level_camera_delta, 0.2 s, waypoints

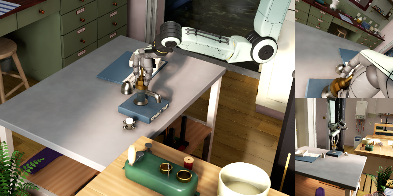R 22 899 1591, -6 100 -3, -45 0 89, 13, tips 13 35 147, 26 80 149, 8 54 76, -14 52 67. Base. Camera 1029, 2 52 85, 100 -5 0

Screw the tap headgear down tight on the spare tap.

R499498501500501500501t499500500i498502500r500500500 B500500500
